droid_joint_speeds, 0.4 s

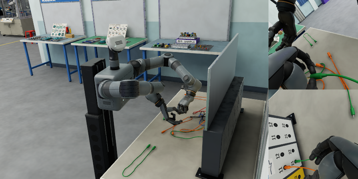R joints 101 60 -95 131 -130 78 70, 505 -79 183, 94 27 -20, -5 -48 -88, 36, tips 17 20 124, 26 73 124, 6 73 125, -13 40 67. L joints 74 68 -75 108 131 -61 -68, 477 95 104, -7 -8 -99, 33 94 -10, 0, tips 16 -33 107, 25 -55 108, 6 -44 65, -13 -41 58. Torso joints 661. Base. Camera 781 -1372 921, -37 85 -39, 92 38 -6

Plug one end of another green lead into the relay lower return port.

[-0.08, -0.55, 0.14, -0.17, -0.11, 0.07, 0.18, 0.62, 0.000, 0.000, 0.000, 0.000, 0.000, 0.000, 0.000, 0.000, 0.000, 0.000, 0.000, 0.000, 0.00, -0.01, 0.01, -0.07, 0.02, 0.84, 0.82, 1.00, 0.000, 0.000, 0.000, 0.000, 0.000, 0.000, 0.000, -0.003, -0.004, 0.000, 0.000, 0.000, 0.003, 0.000, 0.000, 0.000]
